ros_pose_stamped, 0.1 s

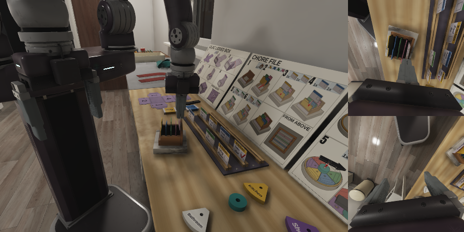R 322 -137 979, 0 0 -100, 0 100 0, 94. L 355 166 889, -3 -2 -100, 75 67 -3, 0. Base. Camera 665 -261 1140, -55 71 -44, 79 62 0
right_pose: {position: {x: 0.3224, y: -0.1371, z: 0.9788}, orientation: {x: 0.000, y: -1.000, z: 0.000, w: 0.001}}
right_gripper: {position: 0.0940}
left_pose: {position: {x: 0.3551, y: 0.1656, z: 0.8894}, orientation: {x: -0.408, y: -0.913, z: 0.015, w: 0.007}}
left_gripper: {position: 0.0000}
base: {forward: 0.0000, left: 0.0000, turn_left: 0.000}

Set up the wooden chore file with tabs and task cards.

right_pose: {position: {x: 0.3225, y: -0.1371, z: 0.9787}, orientation: {x: 0.000, y: -1.000, z: 0.000, w: 0.001}}
left_pose: {position: {x: 0.3546, y: 0.1658, z: 0.8705}, orientation: {x: -0.408, y: -0.913, z: 0.014, w: 0.006}}
left_gripper: {position: 0.0001}
